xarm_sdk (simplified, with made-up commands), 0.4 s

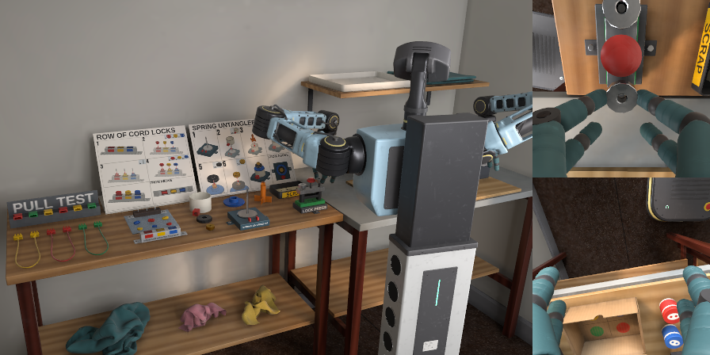R 259 -398 968, 0 0 -100, 0 100 0, 112, tips 19 -66 131, 19 66 131, -19 66 131, -19 -66 131. L 467 101 894, 1 0 -100, 98 18 1, 22, tips 18 20 131, 19 -19 130, -19 -27 130, -19 27 130. Base. Camera -1243 782 1540, 91 -24 -33, -25 -97 1
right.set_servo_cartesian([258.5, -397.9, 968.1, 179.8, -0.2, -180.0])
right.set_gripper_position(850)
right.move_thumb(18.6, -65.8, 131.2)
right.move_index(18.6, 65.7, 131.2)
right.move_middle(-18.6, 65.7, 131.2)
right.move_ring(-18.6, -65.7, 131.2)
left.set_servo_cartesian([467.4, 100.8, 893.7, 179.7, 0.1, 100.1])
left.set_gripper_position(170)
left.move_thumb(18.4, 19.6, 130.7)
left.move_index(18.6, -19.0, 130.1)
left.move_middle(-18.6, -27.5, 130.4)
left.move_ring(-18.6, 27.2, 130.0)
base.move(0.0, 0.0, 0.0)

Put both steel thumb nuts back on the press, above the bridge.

right.set_servo_cartesian([258.6, -398.0, 968.1, 179.8, -0.2, -180.0])
left.set_servo_cartesian([466.9, 100.9, 883.6, 179.7, 0.1, 100.2])
left.set_gripper_position(58)
left.move_thumb(18.4, 9.6, 127.7)
left.move_index(18.6, -3.4, 124.4)
left.move_middle(-18.6, -27.0, 130.0)
left.move_ring(-18.6, 27.6, 130.1)
base.move(0.0, 0.1, 0.0)
